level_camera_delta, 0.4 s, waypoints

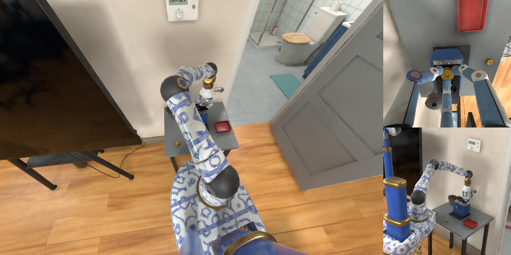R 96 634 616, 0 100 0, -43 0 -90, 20, tips 0 -17 147, 16 9 146, -16 9 146. Base. Camera 1477, 0 83 56, 100 0 0

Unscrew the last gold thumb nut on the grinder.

R500499500500430500485t500517492i482489488m519490489 B500500500
